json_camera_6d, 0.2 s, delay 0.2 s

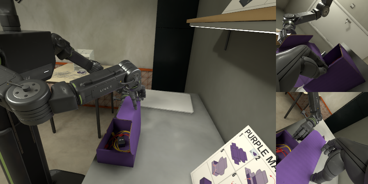R -7 50 710, 15 90 41, 13 -43 90, 63, tips 11 1 104, 17 78 105, 3 76 106, -11 77 102, -23 78 91. L -87 141 886, -1 96 -29, -2 29 96, 0, tips 11 -37 104, 18 -41 105, 3 -43 105, -11 -38 103, -24 -40 92. Base. Camera 1392, 3 -91 -40
{"right": {"position": [-0.007, 0.050, 0.710], "rotation": [-0.980, 0.086, 0.180, 0.127, -0.428, 0.895], "gripper": 0.063, "thumb": [0.011, 0.001, 0.104], "index": [0.017, 0.078, 0.105], "middle": [0.003, 0.076, 0.106], "ring": [-0.011, 0.077, 0.102], "little": [-0.023, 0.078, 0.091]}, "left": {"position": [-0.087, 0.141, 0.886], "rotation": [-1.000, -0.013, -0.014, -0.017, 0.289, 0.957], "gripper": 0.000, "thumb": [0.011, -0.037, 0.104], "index": [0.018, -0.041, 0.105], "middle": [0.003, -0.043, 0.105], "ring": [-0.011, -0.038, 0.103], "little": [-0.024, -0.040, 0.092]}, "base": [0.000, 0.000, 0.000]}

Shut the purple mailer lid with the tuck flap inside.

{"right": {"position": [-0.004, 0.061, 0.713], "rotation": [-0.981, 0.078, 0.179, 0.130, -0.424, 0.896], "gripper": 0.060, "thumb": [0.016, 0.003, 0.105], "index": [0.018, 0.075, 0.106], "middle": [0.003, 0.076, 0.106], "ring": [-0.010, 0.077, 0.102], "little": [-0.023, 0.078, 0.091]}, "left": {"position": [-0.069, 0.103, 0.894], "rotation": [-0.996, -0.051, -0.075, -0.084, 0.218, 0.972], "gripper": 0.000, "thumb": [0.013, -0.042, 0.102], "index": [0.017, -0.037, 0.104], "middle": [0.003, -0.038, 0.105], "ring": [-0.011, -0.038, 0.103], "little": [-0.024, -0.040, 0.092]}, "base": [0.000, 0.000, 0.000]}
